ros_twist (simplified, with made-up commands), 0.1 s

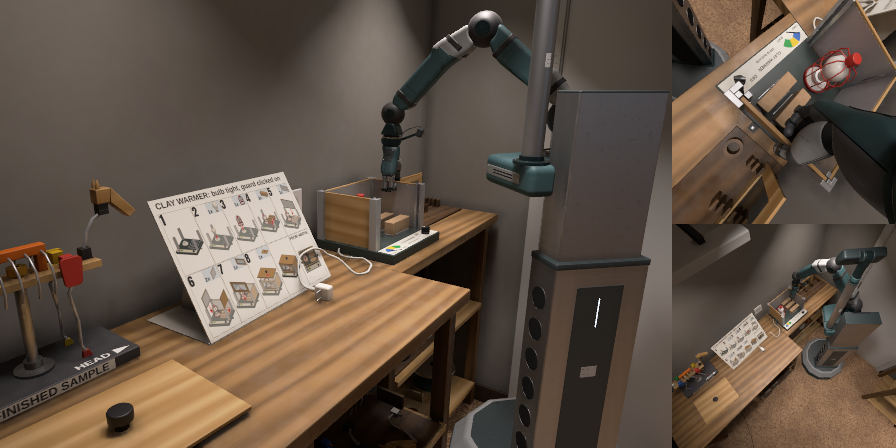R 369 396 157, 46 -38 -80, -57 56 -60, 5, tips 17 48 121, 23 66 100, 5 69 107. Base. Camera -1205 867 471, 95 -16 -27, -17 -99 0

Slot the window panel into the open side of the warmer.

twist: {linear: {x: 0.009, y: -0.006, z: 0.129}, angular: {x: -0.01, y: 0.01, z: -0.09}}
gripper: {position: 0.005}
thumb: {thumb_x: 0.000, thumb_y: 0.000, thumb_z: 0.000}
index: {index_x: 0.000, index_y: 0.000, index_z: 0.000}
middle: {middle_x: 0.000, middle_y: 0.000, middle_z: 0.000}
cmd_vel: {linear: {x: 0.000, y: 0.000}, angular: {z: 0.00}}
